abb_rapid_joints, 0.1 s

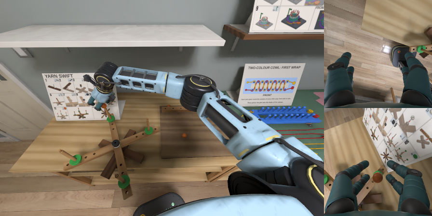R joints 89 2 -85 64 -103 60 -73, 600 133 216, 39 43 -82, 74 -67 0, 38, tips 19 -27 131, 19 27 131, -19 27 132, -19 -28 132. L joints 110 80 -91 83 -89 109 -87, 430 517 282, 0 0 -100, 0 -100 0, 112, tips 19 66 131, 19 -66 131, -19 -66 131, -19 66 131. Torso joints 692. Base. Head -19 46. Camera 130 -24 592, 65 -23 -73, -33 -94 0
T_ROB_R: MoveAbsJ [88.8,2.2,-84.6,64.5,-103.0,60.2,-73.3], vmax, fine, tool0;
T_ROB_R: g_MoveTo 37.7;
T_ROB_R: Set_thumb [18.6,-26.8,131.4];
T_ROB_R: Set_index [18.6,27.1,131.2];
T_ROB_R: Set_middle [-18.6,26.6,131.8];
T_ROB_R: Set_ring [-18.6,-27.8,132.2];
T_ROB_L: MoveAbsJ [110.4,80.4,-91.3,83.2,-88.9,109.0,-87.1], vmax, fine, tool0;
T_ROB_L: g_MoveTo 111.7;
T_ROB_L: Set_thumb [18.6,66.1,131.0];
T_ROB_L: Set_index [18.6,-66.1,131.0];
T_ROB_L: Set_middle [-18.6,-66.1,131.0];
T_ROB_L: Set_ring [-18.6,66.1,131.0];
Set_torso [691.7];
Set_base [0.0,0.0,0.0];
Set_head [-19.4,46.5];

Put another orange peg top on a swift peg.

T_ROB_R: MoveAbsJ [90.0,2.2,-83.8,64.4,-102.2,61.4,-73.5], vmax, fine, tool0;
T_ROB_R: g_MoveTo 36.9;
T_ROB_R: Set_index [18.6,26.5,131.2];
T_ROB_R: Set_middle [-18.6,27.4,131.3];
T_ROB_R: Set_ring [-18.6,-27.1,131.0];
Set_base [0.0,0.1,0.0];
